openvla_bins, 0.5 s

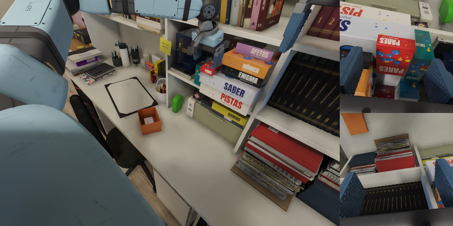R 220 -84 209, 0 73 68, -69 -49 53, 94. L 141 -207 584, 19 59 79, -69 -49 53, 82. Camera 737, 0 -73 -68

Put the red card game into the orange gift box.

128 128 128 128 128 128 255 135 142 150 130 125 126 223
